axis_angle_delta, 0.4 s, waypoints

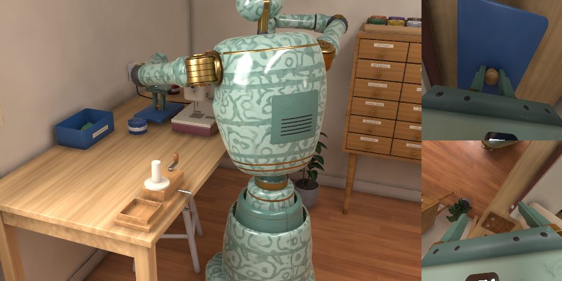R 464 -227 228, 0 0 -100, 1 100 0, 110. L 629 231 48, 0 1 -100, 76 65 1, 27. Base. Camera -1335 834 804, 83 -37 -41, -40 -92 0

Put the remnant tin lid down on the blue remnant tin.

right position: 0.0 0.0 0.0
left position: -1.4 4.1 8.4; rotation: -0.58 0.82 -0.02 0.1; gripper: 1.7
base: 0.0 0.0 0.0
